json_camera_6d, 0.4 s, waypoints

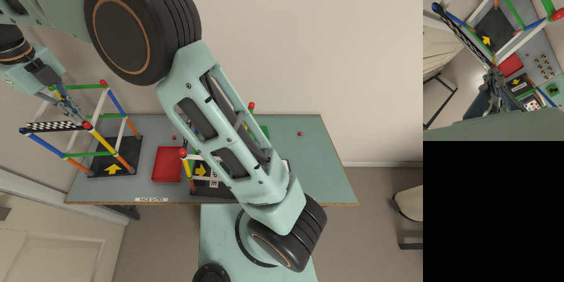R -393 -75 500, 0 54 84, 39 -78 50, 0. Base. Head 0 57. Camera 807, 0 -54 -84
{"arm": {"position": [-0.393, -0.075, 0.500], "rotation": [-0.923, -0.324, 0.209, 0.385, -0.776, 0.499], "gripper": 0.000}, "base": [0.000, 0.000, 0.000], "head": [-0.002, 1.002]}

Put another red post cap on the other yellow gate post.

{"arm": {"position": [-0.355, -0.105, 0.497], "rotation": [-0.923, -0.324, 0.209, 0.385, -0.776, 0.499], "gripper": 0.039}, "base": [0.000, 0.000, 0.000], "head": [-0.003, 1.000]}
